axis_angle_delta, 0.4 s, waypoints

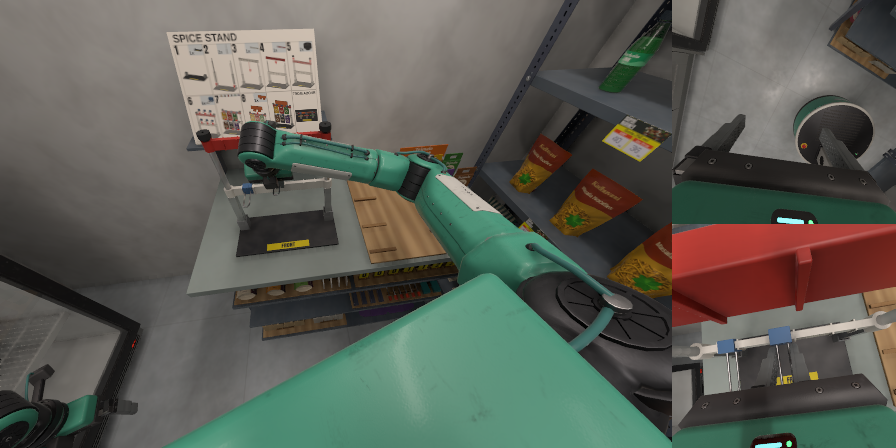R 669 -101 1070, 48 -15 -86, -29 -96 0, 19. L 343 439 823, 0 0 -100, 0 -100 0, 110. Base. Head -26 49. Camera 125 -32 1487, 59 -29 -75, -43 -90 0

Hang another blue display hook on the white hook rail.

right position: 0.0 -0.2 -0.1; gripper: 0.0
left position: 0.0 0.0 0.0; rotation: 0.95 0.31 -0.01 0.1
base: 0.0 0.0 0.0
head: 0.1 0.1
